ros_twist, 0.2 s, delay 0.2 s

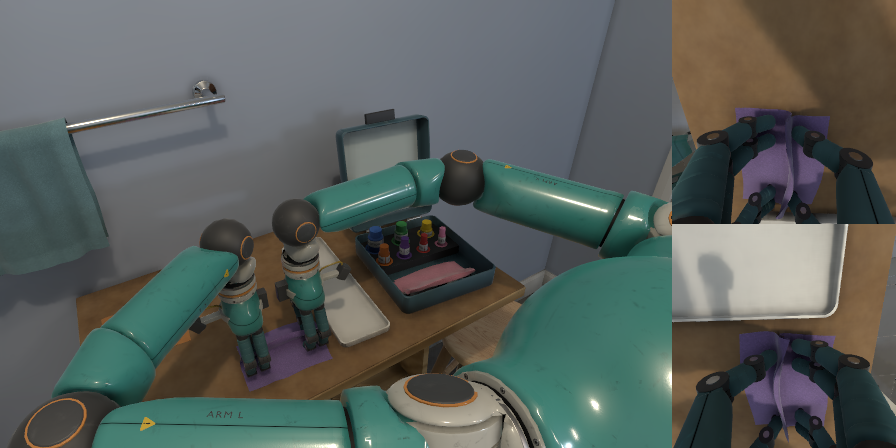R 456 184 15, 0 0 -100, -99 13 1, 15, tips 0 -16 143, 12 16 145, -12 16 145. L 469 288 15, 0 0 -100, 99 -14 0, 17, tips 0 17 143, 12 -17 145, -12 -17 145. Camera -40 427 593, 71 -45 -54, -56 -83 -5

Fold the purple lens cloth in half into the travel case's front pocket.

right_twist: {linear: {x: -0.008, y: -0.001, z: -0.003}, angular: {x: 0.00, y: 0.00, z: 0.00}}
right_gripper: {position: 0.009}
right_thumb: {thumb_x: 0.000, thumb_y: 0.000, thumb_z: 0.000}
right_index: {index_x: 0.000, index_y: 0.000, index_z: 0.000}
right_middle: {middle_x: 0.000, middle_y: -0.006, middle_z: 0.000}
left_twist: {linear: {x: -0.008, y: 0.002, z: -0.001}, angular: {x: 0.00, y: 0.00, z: 0.00}}
left_gripper: {position: 0.010}
left_thumb: {thumb_x: 0.000, thumb_y: 0.000, thumb_z: 0.000}
left_index: {index_x: 0.000, index_y: 0.007, index_z: -0.001}
left_middle: {middle_x: 0.000, middle_y: 0.005, middle_z: -0.001}
